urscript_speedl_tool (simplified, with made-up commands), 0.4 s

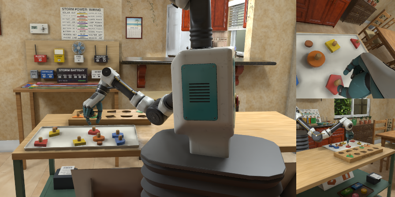R -254 398 1317, 0 100 0, -72 0 -69, 16, tips 15 25 124, 15 68 125, 6 44 74, -10 40 66, -22 39 59. Base. Camera 461, 0 21 98, 100 -2 0

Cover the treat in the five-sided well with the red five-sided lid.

speedl(in_tool([0.000, -0.001, 0.014, -0.01, 0.01, 0.01]), a=5)
rq_move(214)
set_thumb([0.000, 0.000, 0.000])
set_index([0.000, 0.000, 0.000])
set_middle([0.000, 0.000, 0.000])
set_ring([0.000, 0.000, 0.000])
set_little([0.000, 0.000, 0.000])
set_base([0.000, 0.000, 0.000])
